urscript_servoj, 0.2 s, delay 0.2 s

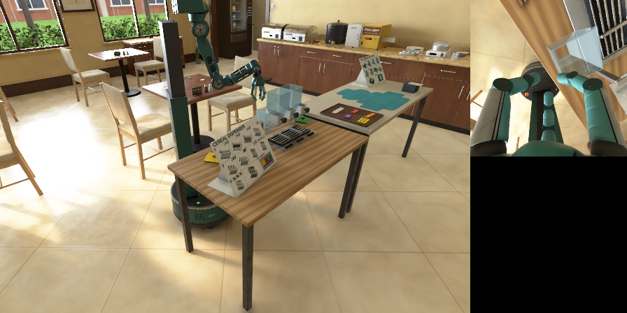R joints 16 9 110 31 -98 119, 456 -66 964, 4 -13 -99, -60 -80 8, 35, tips 0 -26 153, 22 13 152, -22 13 153. Torso joints 798. Base. Camera -320 -1831 1613, 27 82 -51, 95 -32 -2
servoj([0.2745, 0.1650, 1.9135, 0.5390, -1.7116, 2.0762])
rq_move(195)
set_thumb([0.000, -0.026, 0.153])
set_index([0.022, 0.013, 0.152])
set_middle([-0.022, 0.013, 0.153])
set_torso([0.798])
set_base([0.000, 0.000, 0.0000])

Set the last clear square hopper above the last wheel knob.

servoj([0.3576, 0.1371, 1.8339, 0.5344, -1.6040, 2.0020])
rq_move(196)
set_index([0.022, 0.013, 0.153])
set_base([0.000, 0.000, -0.0003])
